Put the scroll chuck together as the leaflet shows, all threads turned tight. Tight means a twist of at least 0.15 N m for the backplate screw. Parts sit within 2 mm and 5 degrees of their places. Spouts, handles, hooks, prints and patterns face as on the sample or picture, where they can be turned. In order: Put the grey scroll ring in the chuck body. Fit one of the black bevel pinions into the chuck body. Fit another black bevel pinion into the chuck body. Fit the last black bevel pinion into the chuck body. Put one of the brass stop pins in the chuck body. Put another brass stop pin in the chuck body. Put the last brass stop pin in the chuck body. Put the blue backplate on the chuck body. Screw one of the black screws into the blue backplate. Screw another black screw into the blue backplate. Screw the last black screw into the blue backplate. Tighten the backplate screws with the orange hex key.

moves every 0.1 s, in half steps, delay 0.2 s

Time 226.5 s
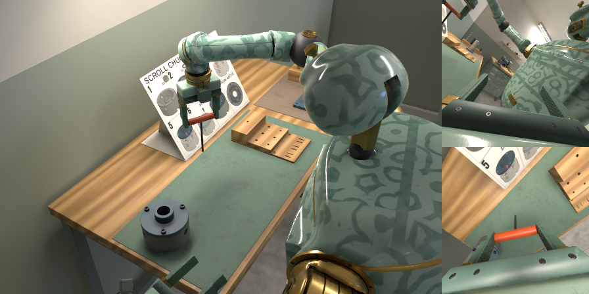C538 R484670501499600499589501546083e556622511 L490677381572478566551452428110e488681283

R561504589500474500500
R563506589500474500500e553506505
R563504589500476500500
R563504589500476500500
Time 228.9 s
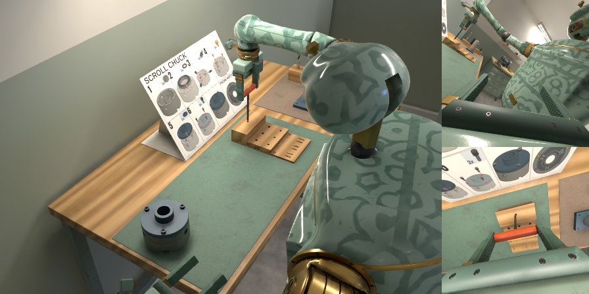C538 R519680553500600499556501583083e579630514 L490677381572478565551452428110e488680284

R500506500
R500508500
R502510500
R502506498
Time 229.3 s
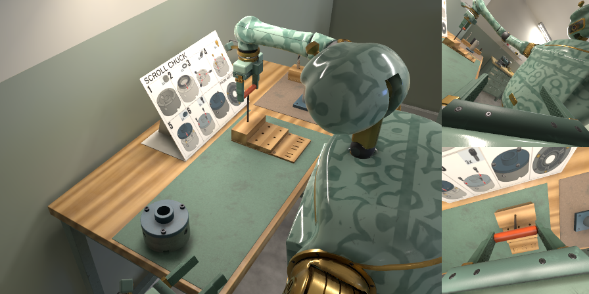C538 R519681553500600499556500583083e579630514 L490677381572478565551452428110e488680284

hold
hold
hold
R500518500
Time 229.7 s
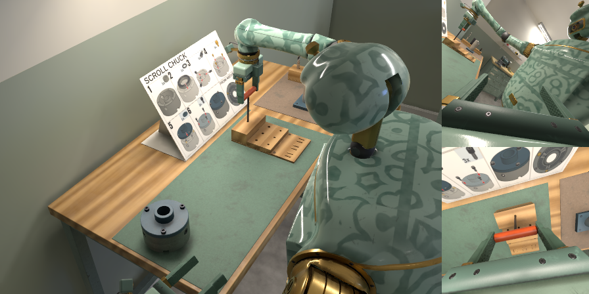C538 R519683553500600500556500583083e580631514 L490677381572478565551452428110e488680284

R500536500
R500544500
R500538500
R502524498
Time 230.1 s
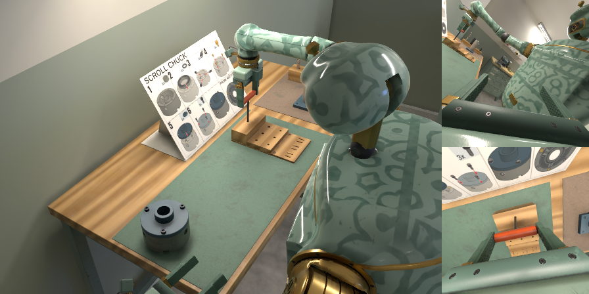C538 R519688553500600499556500583083e579632514 L490677381572478565551452428110e488680284

R502508498502498502521
hold
R502498500500500500500
hold
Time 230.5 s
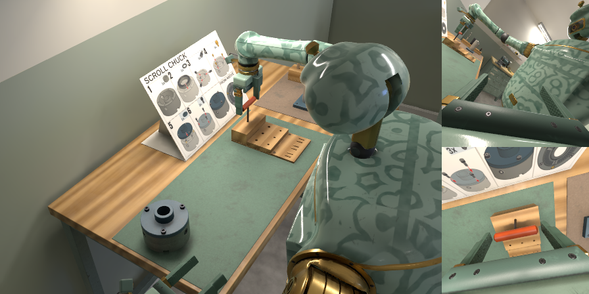C538 R519692553500600500555500583104e580634514 L490677381572478565551452428110e488680284

hold
hold
hold
hold
hold
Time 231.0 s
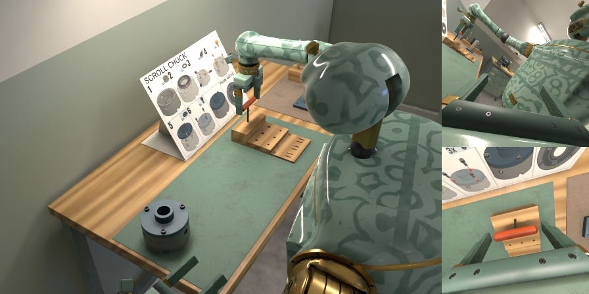C538 R519692553500600500556500583104e580634514 L490677381572478565551452428110e488680284

R500478500
R502456496
R508438481
R517430466
R524430454
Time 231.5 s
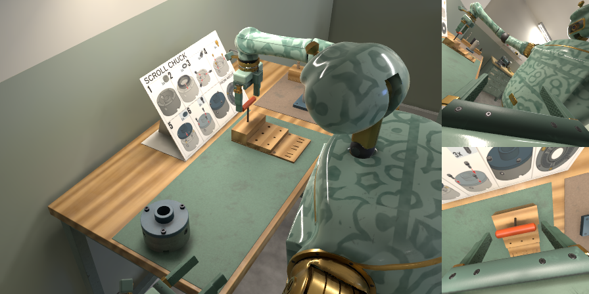C538 R519688553500600500555500583104e580632514 L490677381572478565551452428110e488680284

R527438447
R522452454
R517466464
R508484481
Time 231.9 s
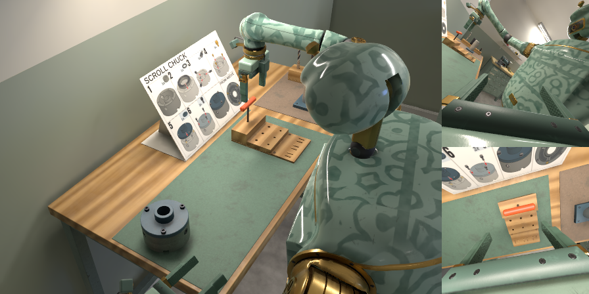C538 R523674544499600500555500583104e589629513 L490677381572478565551452428110e488680284

R503494494
hold
hold
hold
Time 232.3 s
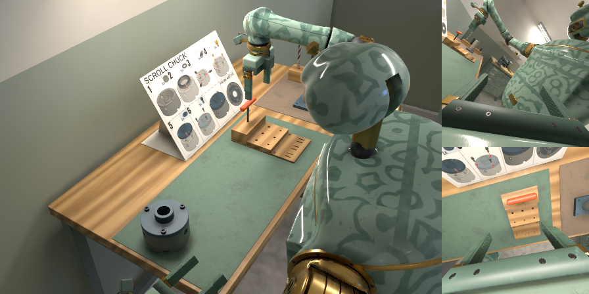C538 R526670540500600500555500583104e592628513 L490677381572478565551452428110e488680284

hold
hold
hold
hold
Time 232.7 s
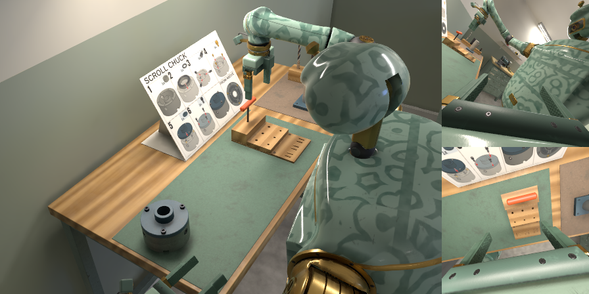C538 R526670540500600500555500583104e592628513 L490677381572478565551452428110e488680284

hold
hold
hold
hold
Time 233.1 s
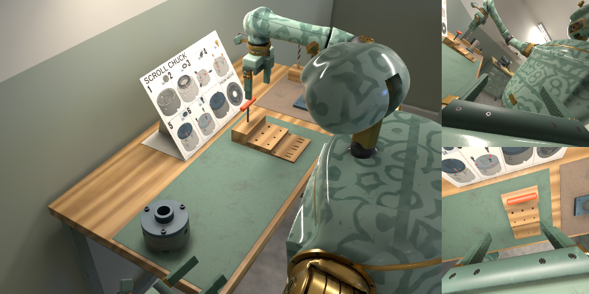C538 R526670540500600500555500583104e592628513 L490677381572478565551452428110e488680284

done
